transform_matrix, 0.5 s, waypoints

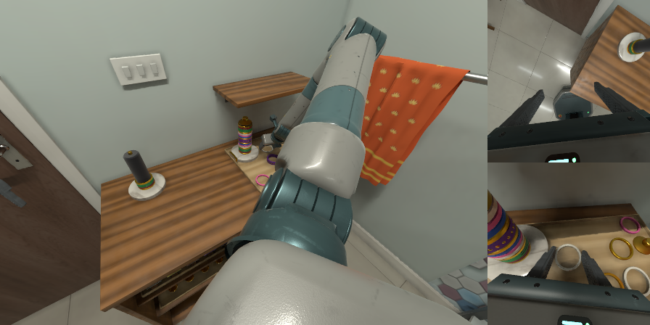R 284 -853 29, 39 -51 -77, -79 -61 0, 65. L 602 -27 305, 0 0 -100, 0 -100 0, 128. Base. Head -66 41. Camera 88 -81 604, 30 -69 -66, -92 -40 0
right matrix: 0.463 -0.795 0.392 0.284 -0.610 -0.607 -0.509 -0.853 0.643 -0.004 -0.766 0.029; gripper: 0.065
left matrix: 1.000 0.001 -0.003 0.602 0.001 -1.000 0.003 -0.027 -0.003 -0.003 -1.000 0.305; gripper: 0.128
base: 0.000 0.000 0.000
head: -1.160 0.718

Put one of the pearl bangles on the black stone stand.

right matrix: 0.606 -0.614 0.506 0.274 -0.470 -0.790 -0.395 -0.760 0.642 0.002 -0.767 0.079; gripper: 0.060
left matrix: 1.000 0.001 -0.002 0.602 0.001 -1.000 0.001 -0.027 -0.002 -0.001 -1.000 0.306
head: -1.157 0.718
